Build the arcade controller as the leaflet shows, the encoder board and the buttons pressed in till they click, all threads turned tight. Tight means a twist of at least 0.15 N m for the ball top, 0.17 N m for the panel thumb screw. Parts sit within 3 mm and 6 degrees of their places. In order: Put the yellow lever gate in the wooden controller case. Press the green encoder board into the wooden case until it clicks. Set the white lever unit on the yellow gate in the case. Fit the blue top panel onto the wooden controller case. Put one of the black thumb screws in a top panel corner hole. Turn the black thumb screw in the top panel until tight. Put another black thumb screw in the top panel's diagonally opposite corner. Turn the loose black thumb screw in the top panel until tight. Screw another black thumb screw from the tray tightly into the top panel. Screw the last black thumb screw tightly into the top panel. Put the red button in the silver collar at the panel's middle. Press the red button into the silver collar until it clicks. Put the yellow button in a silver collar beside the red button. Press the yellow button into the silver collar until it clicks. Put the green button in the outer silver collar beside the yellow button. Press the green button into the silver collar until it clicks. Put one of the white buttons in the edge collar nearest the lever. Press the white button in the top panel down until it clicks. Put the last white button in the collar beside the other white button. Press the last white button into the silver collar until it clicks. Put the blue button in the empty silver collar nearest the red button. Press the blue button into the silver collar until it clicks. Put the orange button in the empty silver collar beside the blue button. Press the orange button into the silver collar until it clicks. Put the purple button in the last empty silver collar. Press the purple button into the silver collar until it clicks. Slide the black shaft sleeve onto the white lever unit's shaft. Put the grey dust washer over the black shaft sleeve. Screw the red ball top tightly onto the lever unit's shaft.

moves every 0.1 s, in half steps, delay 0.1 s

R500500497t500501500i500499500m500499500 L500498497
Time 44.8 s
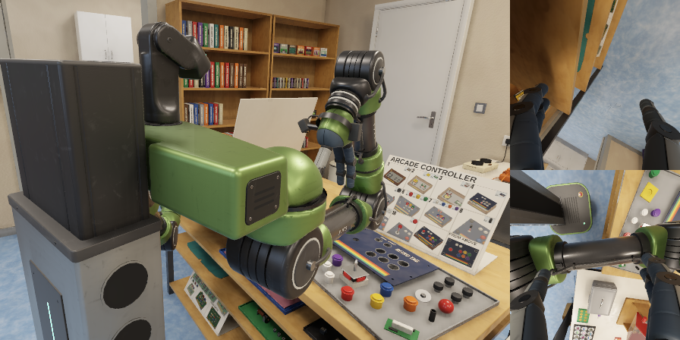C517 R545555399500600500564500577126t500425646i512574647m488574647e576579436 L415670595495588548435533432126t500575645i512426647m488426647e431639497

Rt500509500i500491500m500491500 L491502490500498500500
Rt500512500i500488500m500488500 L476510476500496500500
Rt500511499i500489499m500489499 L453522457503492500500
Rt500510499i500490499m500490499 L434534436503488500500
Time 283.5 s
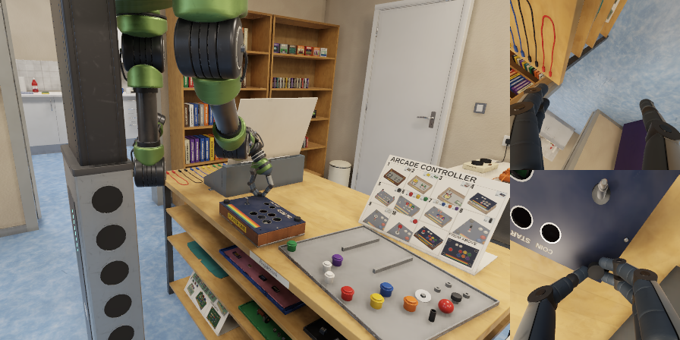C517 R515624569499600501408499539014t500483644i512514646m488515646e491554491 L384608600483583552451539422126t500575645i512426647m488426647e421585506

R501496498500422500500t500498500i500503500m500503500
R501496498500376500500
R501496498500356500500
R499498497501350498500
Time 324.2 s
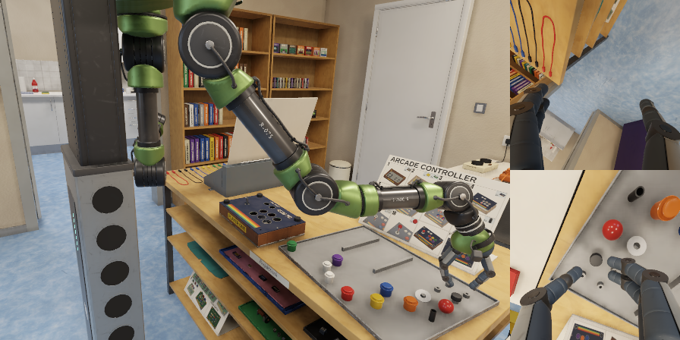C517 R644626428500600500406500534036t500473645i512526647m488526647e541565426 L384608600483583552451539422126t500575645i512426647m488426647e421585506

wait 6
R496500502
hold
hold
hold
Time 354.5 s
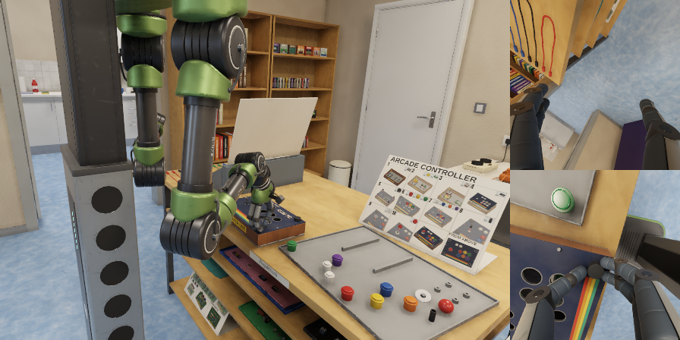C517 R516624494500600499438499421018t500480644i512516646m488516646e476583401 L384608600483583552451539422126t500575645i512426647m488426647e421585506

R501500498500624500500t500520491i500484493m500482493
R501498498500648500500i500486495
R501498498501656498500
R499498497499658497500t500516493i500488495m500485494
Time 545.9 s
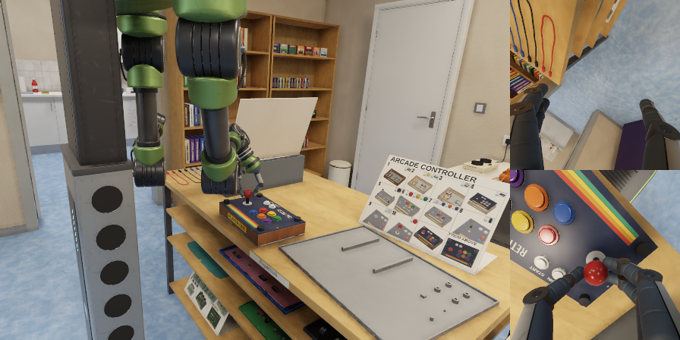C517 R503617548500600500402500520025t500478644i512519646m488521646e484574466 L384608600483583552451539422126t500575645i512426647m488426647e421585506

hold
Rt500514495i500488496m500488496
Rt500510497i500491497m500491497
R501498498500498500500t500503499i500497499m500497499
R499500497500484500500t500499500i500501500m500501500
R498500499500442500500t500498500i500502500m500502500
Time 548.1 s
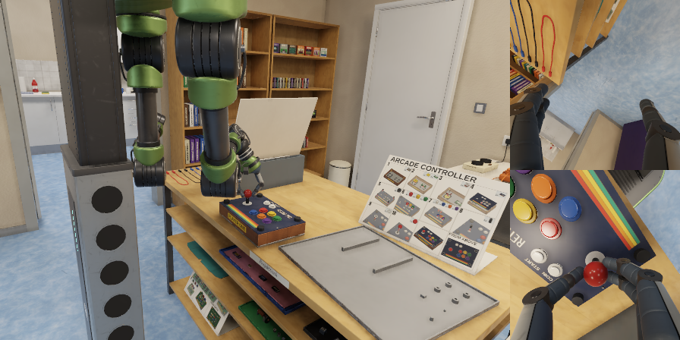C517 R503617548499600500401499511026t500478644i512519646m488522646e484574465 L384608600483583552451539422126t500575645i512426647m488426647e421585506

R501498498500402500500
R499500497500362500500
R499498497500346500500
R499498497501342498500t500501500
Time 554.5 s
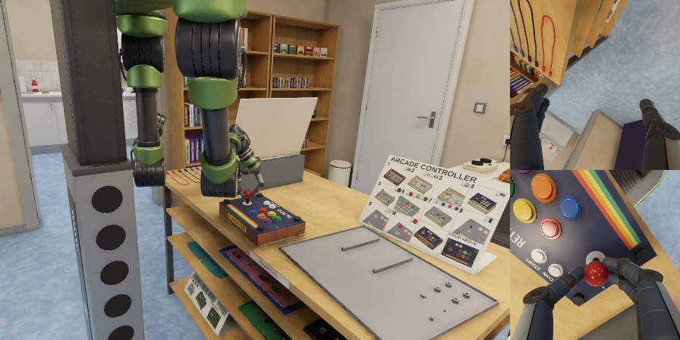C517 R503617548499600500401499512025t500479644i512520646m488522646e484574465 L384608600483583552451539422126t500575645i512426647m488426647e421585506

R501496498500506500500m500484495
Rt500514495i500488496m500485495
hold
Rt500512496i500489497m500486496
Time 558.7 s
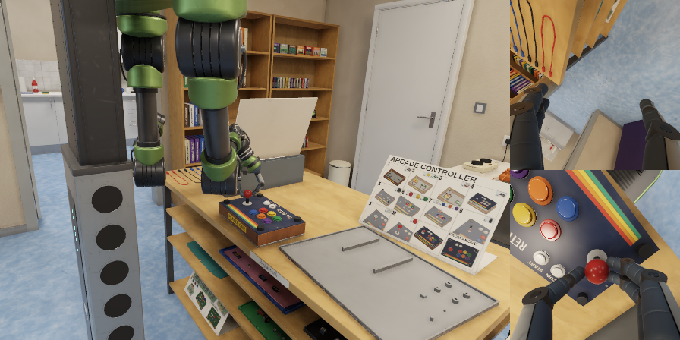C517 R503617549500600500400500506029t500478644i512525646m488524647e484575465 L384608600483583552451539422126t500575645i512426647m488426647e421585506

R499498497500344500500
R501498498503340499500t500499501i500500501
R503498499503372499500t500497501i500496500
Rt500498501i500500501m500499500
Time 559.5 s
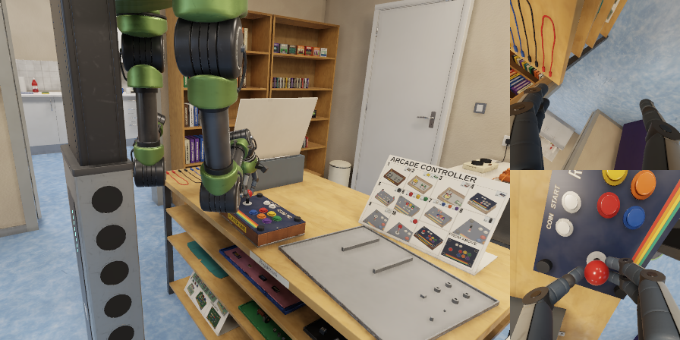C517 R503617549500600499444499417027t500478644i512522646m488523646e486580451 L384608600483583552451539422126t500575645i512426647m488426647e421585506

R501496498501656498500t500515494
R501496498499660497500t500516494i500487496m500483495
R501496498499628497500t500508498i500494498m500492498
R501494498499578497500t500499500i500500501m500501500
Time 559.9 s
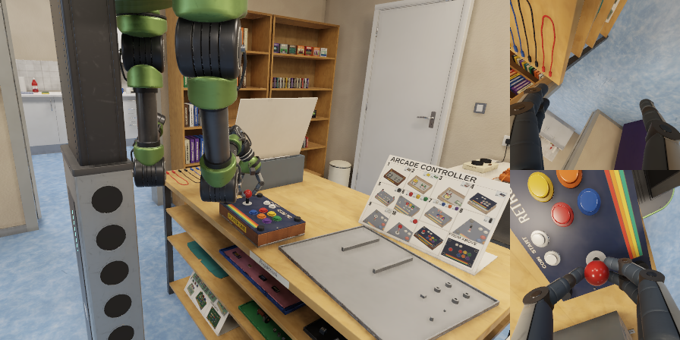C517 R503618549499600500401499486025t500479643i512521646m488522646e484576461 L384608600483583552451539422126t500575645i512426647m488426647e421585506

R500496500499502497500t500498500i500501500m500501500
R500496500500430500500t500498500i500501500m500501500
R500498500500378500500i500500499
R501498498500352500500
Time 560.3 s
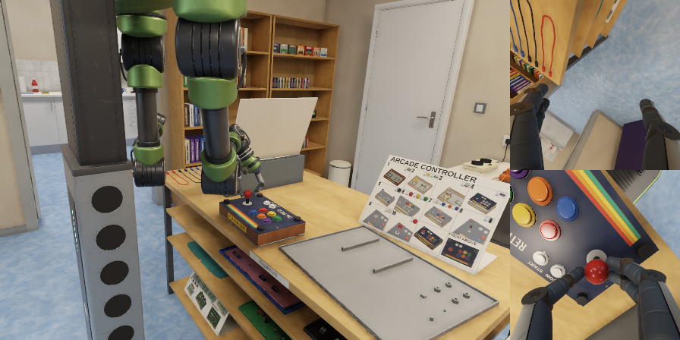C517 R503617549500600500400500506030t500477644i512524647m488524647e484575465 L384608600483583552451539422126t500575645i512426647m488426647e421585506

R499498497500344500500
R501498498503342499500t500498501i500501500m500499500
R500498500503372499500t500501502m500496500
Ri500501501m500499500
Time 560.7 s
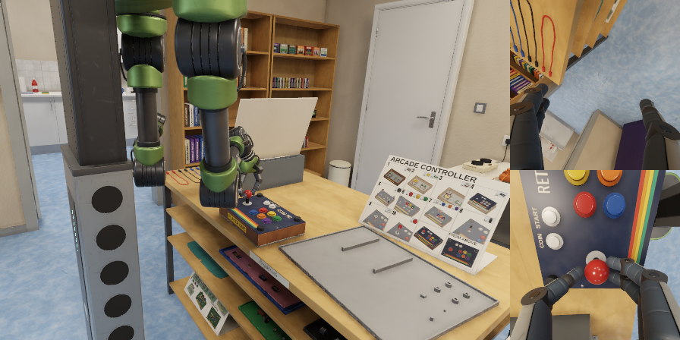C517 R503617549499600498429498430031t500476644i512524646m488524647e485579453 L384608600483583552451539422126t500575645i512426647m488426647e421585506

R500498500503498499500t500499501
R502498497502570501500t500506498i500494499m500494498
R500498496502620501500t500512495i500489497m500488497
R499498497501646498500t500514494i500488496m500487496
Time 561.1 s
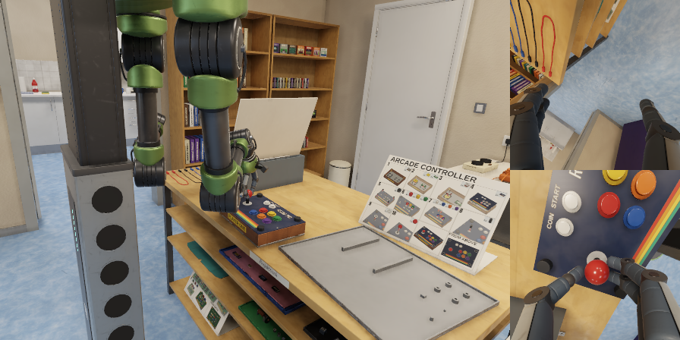C517 R503617549500600499443499418030t500477645i512524647m488523647e486580451 L384608600483583552451539422126t500575645i512426647m488426647e421585506

R501496498501656498500t500514495m500486496
R501496498499660497500t500514495i500489497
R501494498499628497500t500507498i500495499m500493498
R501494498499578497500t500499500i500501500m500501500
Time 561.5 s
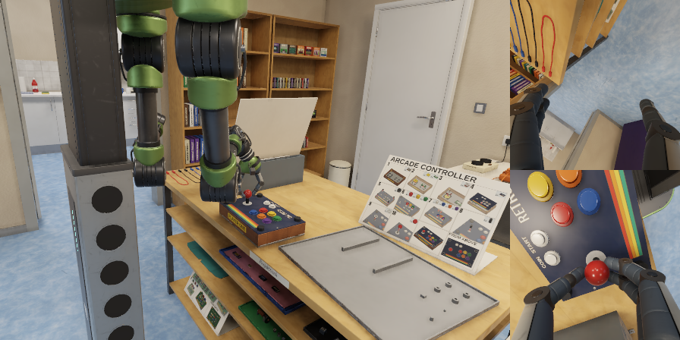C517 R503618549498600500401498486025t500479644i512522646m488522646e484576461 L384608600483583552451539422126t500575645i512426647m488426647e421585506

R500496500499502497500t500498500i500502500m500502500
R500496500500430500500t500497500i500502500m500502500
R500498500500378500500t500498500
R499498497500352500500
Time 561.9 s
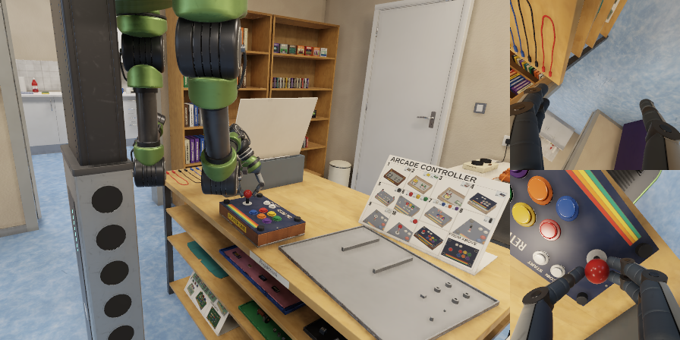C517 R503617549500600500400500506030t500477644i512525646m488524647e484575465 L384608600483583552451539422126t500575645i512426647m488426647e421585506

R499498497501344498500
R501498498503342499500t500498501i500501500m500499500
R502498501503374499500t500499501i500500501
Rt500505499i500496499m500495499
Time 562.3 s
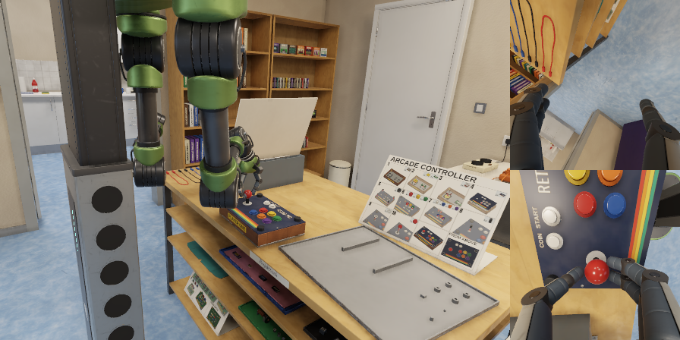C517 R503617549499600498429498430032t500476645i512525646m488525647e485580453 L384608600483583552451539422126t500575645i512426647m488426647e421585506

R500498500503498499500t500513496i500489497m500489497
R500498496502568501500t500519493i500484495m500484495
R500498496502620501500m500484495
R500498496501646498500t500511497i500490498m500488497
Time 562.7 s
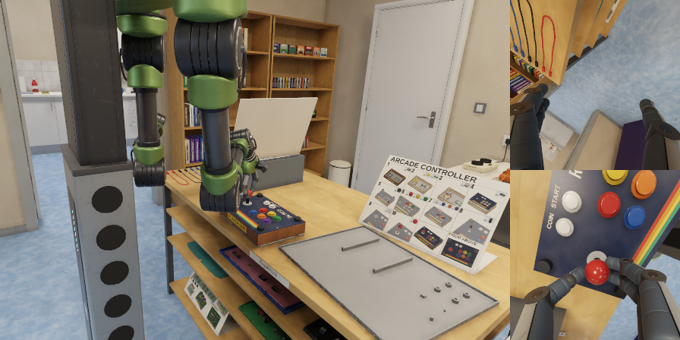C517 R503617549500600499444499417025t500480644i512522646m488522646e486580451 L384608600483583552451539422126t500575645i512426647m488426647e421585506

R501498498501656498500t500512496
R501496498499658497500t500514495i500488497m500486496
R501496498499630497500t500516494i500486496m500485495
R501496498499582497500m500484495
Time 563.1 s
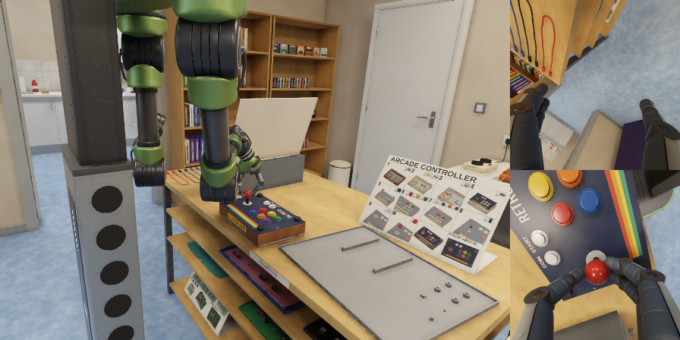C517 R503617549499600500403499475025t500480644i512522646m488522646e484576461 L384608600483583552451539422126t500575645i512426647m488426647e421585506

Rm500485495
Rt500515495i500487496
hold
Rt500514495i500488496m500486495
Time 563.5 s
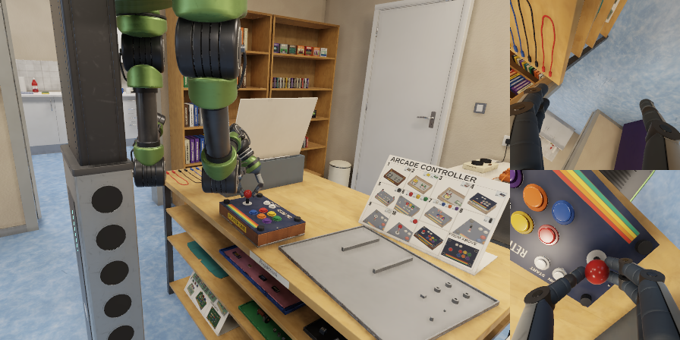C517 R503617549500600500402500522025t500480644i512522646m488522646e484573467 L384608600483583552451539422126t500575645i512426647m488426647e421585506

Rt500512496i500489497m500488496
R498498499500498500500t500505499i500495499m500494499
R497498498500494500500t500499500i500501500m500501500
R497498498502460501500t500498500i500502500m500502500
R497500498502412501500t500498500i500503500m500503500
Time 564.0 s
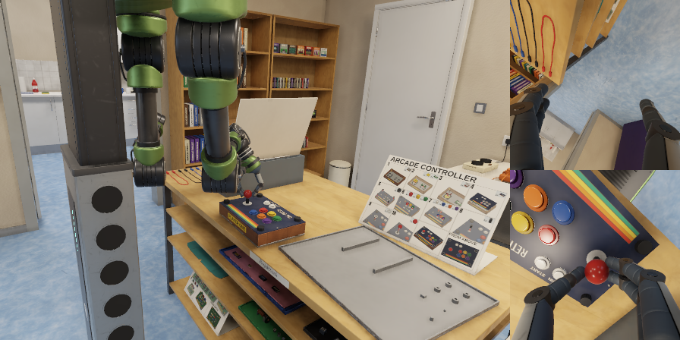C517 R503617549500600500402500520028t500478644i512523646m488523647e484573467 L384608600483583552451539422126t500575645i512426647m488426647e421585506

R498500496500372500500
R499498497500350500500
R499498497500344500500i500499500
R500498500503344499500t500498501m500498500
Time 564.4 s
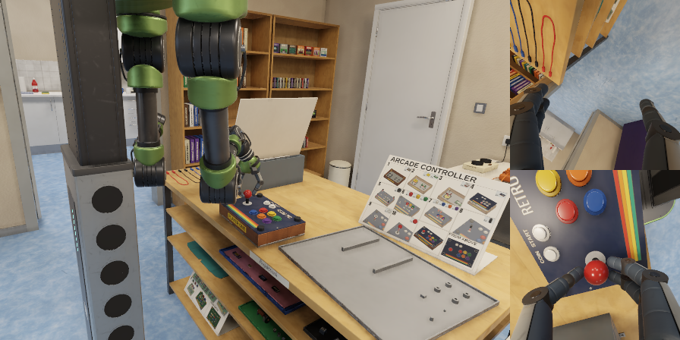C517 R503617549499600499411499455032t500477645i512526646m488526647e484578458 L384608600483583552451539422126t500575645i512426647m488426647e421585506

R500498500504378500500i500496500m500495500
R500496500506430499500t500500501i500499500m500499499
R501496498503506499500t500507498i500496499m500495498
R500498496502576501500t500514495i500491497m500491497
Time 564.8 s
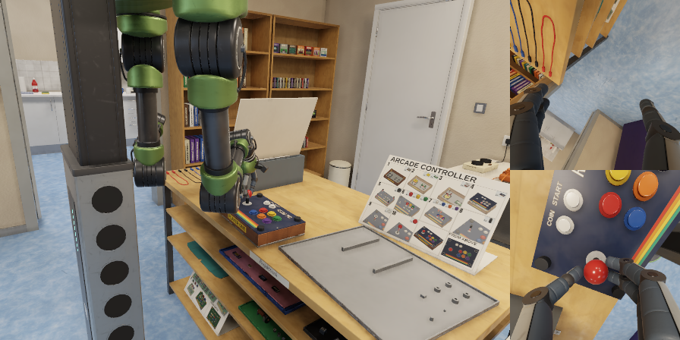C517 R503617549500600499454500411031t500476646i512523646m488523646e486581450 L384608600483583552451539422126t500575645i512426647m488426647e421585506

R500498496500626500500t500518493i500487496m500486496
R499498497500650500500i500487496m500485496
R501498498501658498500t500518493i500486495m500484495
R501496498499658497500t500516494i500488496m500486495
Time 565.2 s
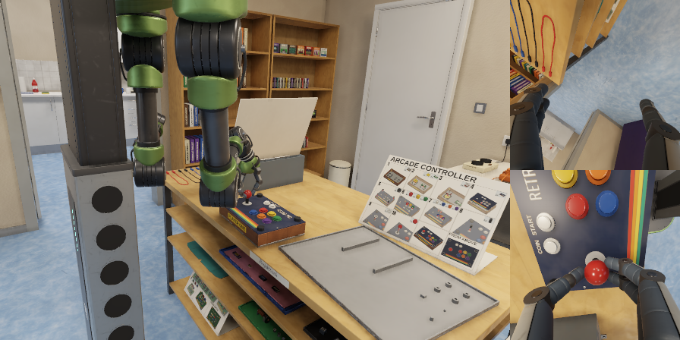C517 R503617549499600499410498457026t500479644i512521646m488522646e485579455 L384608600483583552451539422126t500575645i512426647m488426647e421585506

R501496498499624497500t500507498i500495499m500494499
R501496498499572497500t500499500i500501500m500501500
R501498498499494497500t500498500i500502500m500502500
R501498498498424499500
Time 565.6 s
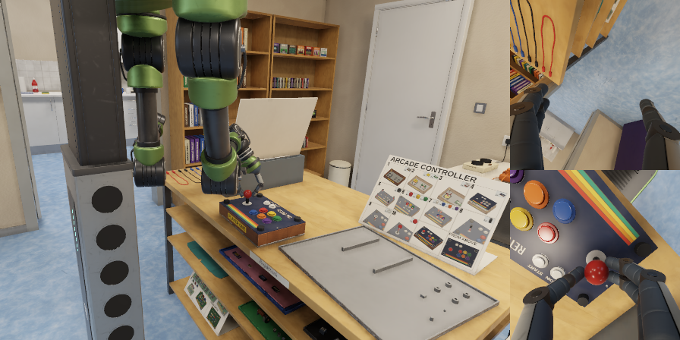C517 R503617549500600501402500518029t500477644i512523646m488524646e484574466 L384608600483583552451539422126t500575645i512426647m488426647e421585506

R499498497500374500500
R499498497500350500500
R499498497501344498500
R500498500503344499500t500497501i500500501
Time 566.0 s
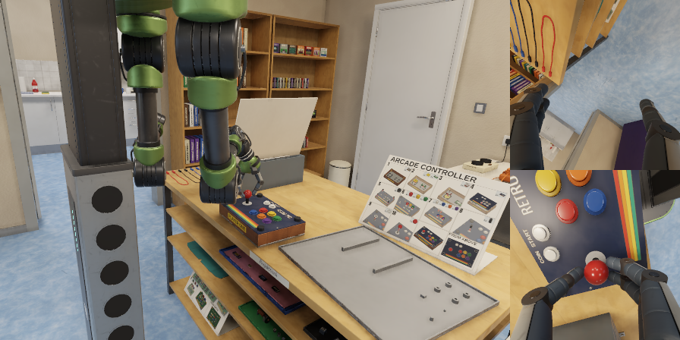C517 R503617549499600499411499455031t500476644i512524646m488525646e484578458 L384608600483583552451539422126t500575645i512426647m488426647e421585506

R500498500503378499500i500497501m500496500
R500496500504430500500
R500498500503506499500t500506499i500497499
R500500496502576501500t500514496i500492497m500491498
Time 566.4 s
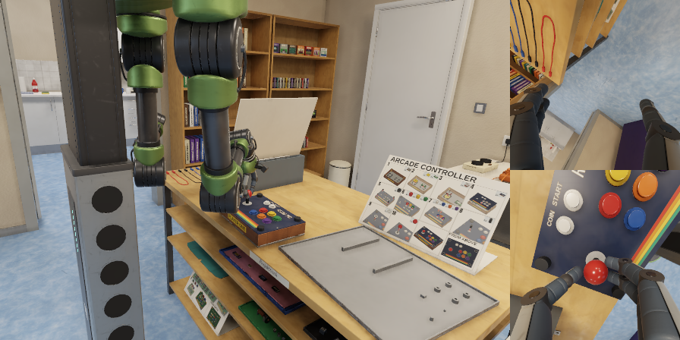C517 R503617549500600499454499411031t500474645i512522647m488522646e486581450 L384608600483583552451539422126t500575645i512426647m488426647e421585506

R499500497500626500500t500520493i500487495m500487495
R499498497501650498500t500516494i500488496
R501496498501658498500t500516494i500487496m500486495
R501496498501658498500t500514495i500489496m500487496
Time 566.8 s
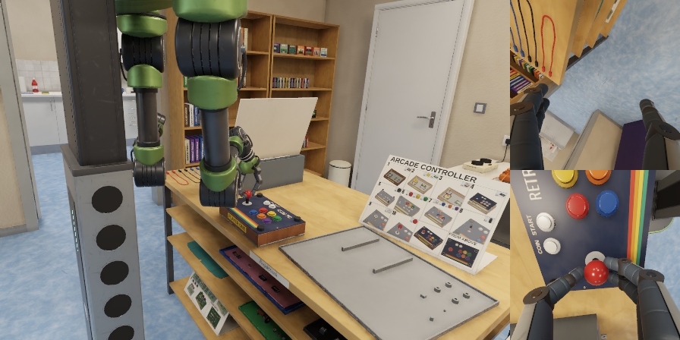C517 R503618549499600499415498447025t500479644i512520646m488522646e485579455 L384608600483583552451539422126t500575645i512426647m488426647e421585506

R501496498499624497500t500506498i500495498m500494498
R501496498499572497500t500499500i500501500m500501500
R501496498499494497500t500498500i500502500m500502500
R500498500500424500500t500498500i500502500m500502500
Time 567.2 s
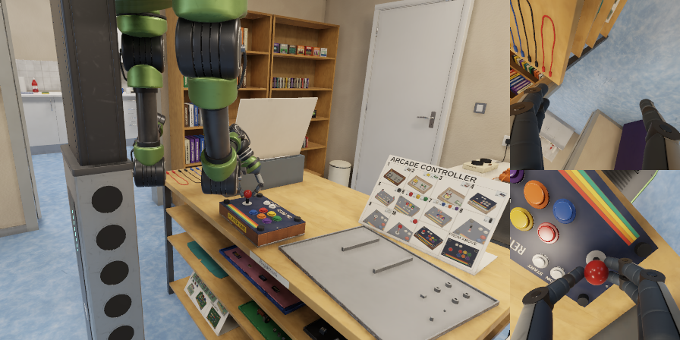C517 R503617549500600500402500518028t500477644i512522646m488523646e484574466 L384608600483583552451539422126t500575645i512426647m488426647e421585506

R498498499500374500500
R499498497500352500500
R499498497501344498500
R501498498501342498500t500499502i500500501m500500501
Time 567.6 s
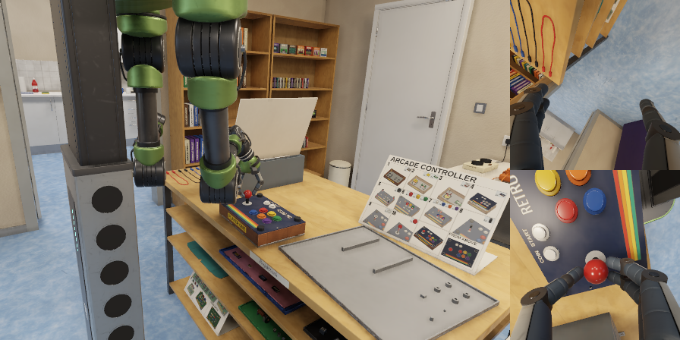C517 R503617549499600499411499455031t500476644i512524646m488524646e484578458 L384608600483583552451539422126t500575645i512426647m488426647e421585506

R500498500504378498500t500502502i500497501m500496501
Rt500498501i500500501m500499501
R500498500504506500500t500506498i500495499m500494499
R500500496502576501500t500513495i500490497m500489496
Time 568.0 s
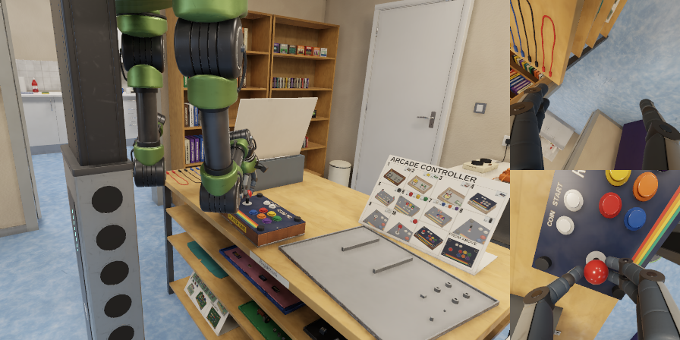C517 R503617549501600499454500411031t500475646i512523647m488523647e486581450 L384608600483583552451539422126t500575645i512426647m488426647e421585506

R500498496500626500500t500514495i500490497
R501498498500650500500t500510497m500491497
R501496498501658498500t500512496i500491497m500490497
R501496498501658498500
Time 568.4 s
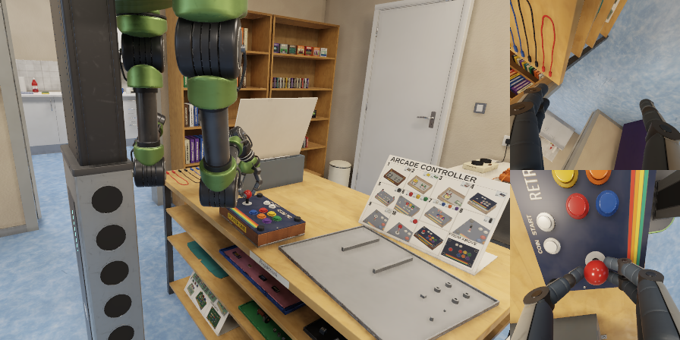C517 R503618549499600499410499456025t500478644i512521646m488522646e485579455 L384608600483583552451539422126t500575645i512426647m488426647e421585506

R501496498499624497500t500505499i500496499m500495499
R501496498499572497500t500499500i500501500m500501500
R501496498499494497500t500498500i500502500m500502500
R500498500500424500500t500497500i500502500m500502500
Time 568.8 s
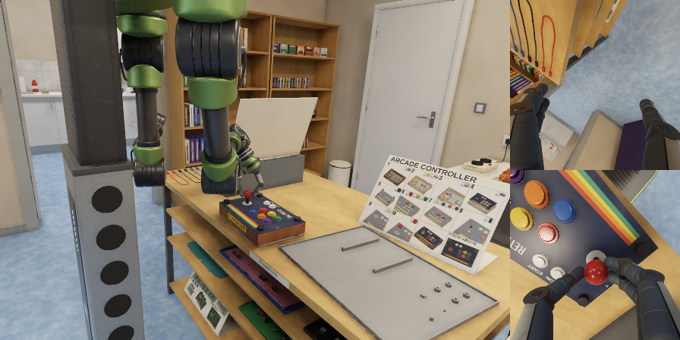C517 R503617549500600500402500518028t500477645i512522646m488523647e484574466 L384608600483583552451539422126t500575645i512426647m488426647e421585506

R498498499500374500500
R499498497500350500500m500501500
R499498497501344498500t500501500
R501498498501342498500t500500501i500499500m500498500
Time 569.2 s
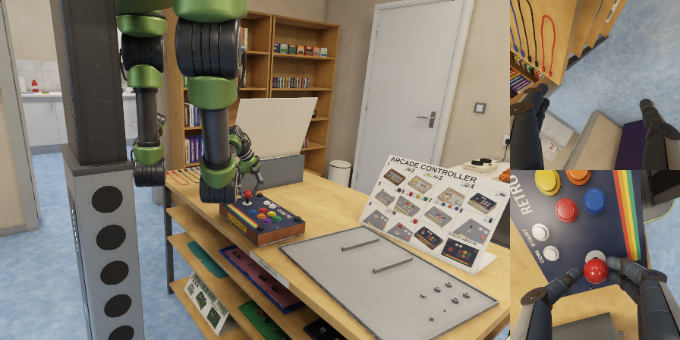C517 R503617549499600499411499455032t500475645i512524646m488525647e484578458 L384608600483583552451539422126t500575645i512426647m488426647e421585506

R502498501503378499500t500503501i500497500m500496500
Rt500500501i500499500m500498499
R501498498504506500500t500507498i500495499m500494498
R500498496502576501500t500514495i500489497m500488497
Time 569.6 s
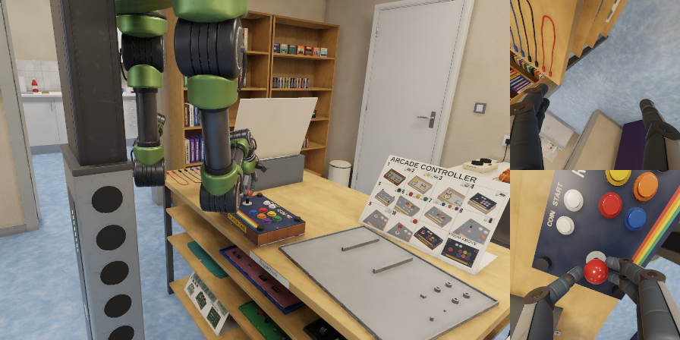C517 R503617549500600499454499411030t500476646i512523646m488523646e486581450 L384608600483583552451539422126t500575645i512426647m488426647e421585506

R500498496500626500500t500518492i500485495m500485495
R499498497501650498500t500513495i500489496m500488496
R501496498501658498500t500512496i500489497m500488497
R501496498500658496500m500489497
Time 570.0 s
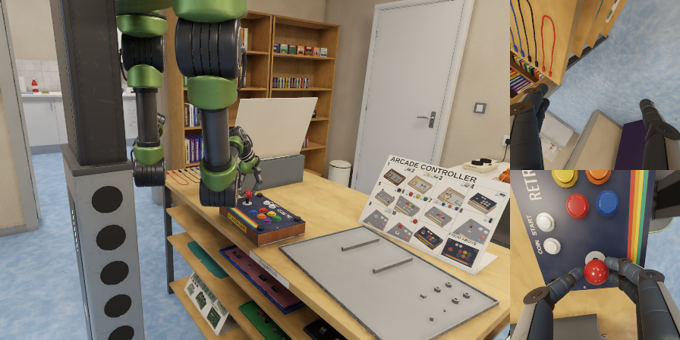C517 R503618549499600499410499457025t500479644i512521646m488521646e485579455 L384608600483583552451539422126t500575645i512426647m488426647e421585506

R502494497499622497500t500505499i500495499m500495499
R501496498t500500499i500501500m500501500
R501496498498494499500t500499500i500502500m500502500
R500498500500424500500t500498500i500502500m500502500
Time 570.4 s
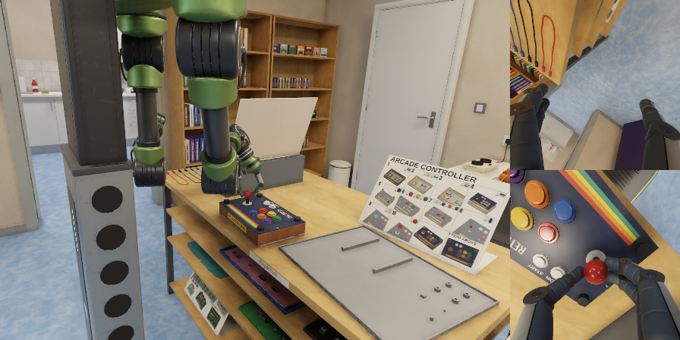C517 R503617549500600500402500518028t500477644i512522646m488523647e484574466 L384608600483583552451539422126t500575645i512426647m488426647e421585506

R499498497500374500500
R499498497500350500500
R499498497501342498500
R501498498503342499500t500499501m500498500
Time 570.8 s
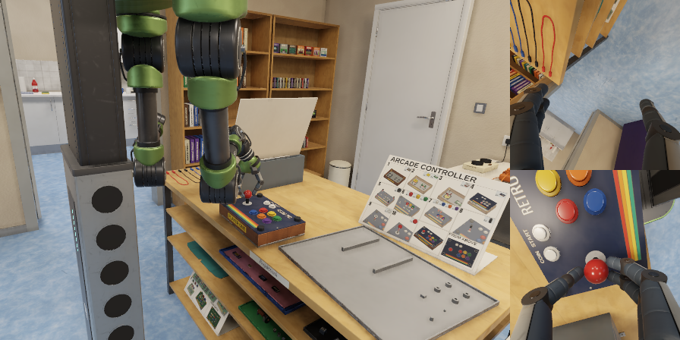C517 R503617549499600499411498455031t500476644i512524646m488524647e484578458 L384608600483583552451539422126t500575645i512426647m488426647e421585506

R500498500506378499500t500500501i500499500
R502496501506430499500t500509498i500493498m500492498
R500498500503506499500t500517494i500487496m500486496
R500500496502576501500t500519492i500485495m500484494
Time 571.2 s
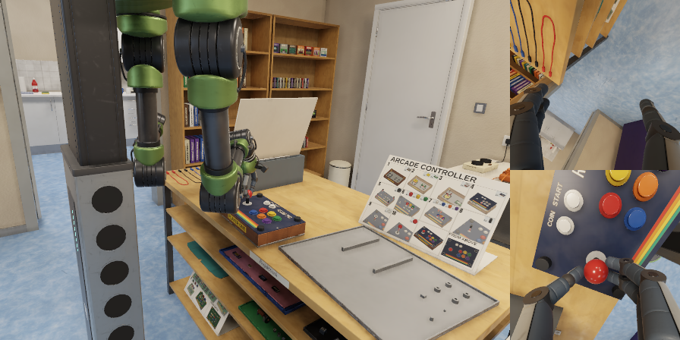C517 R503617549500600499453500412029t500477645i512523646m488523647e486581450 L384608600483583552451539422126t500575645i512426647m488426647e421585506

R500498496500624500500t500517493i500486496
R499498497501650498500t500517493i500485495m500483494
R501496498501658498500
R501496498501658498500t500518493i500485495
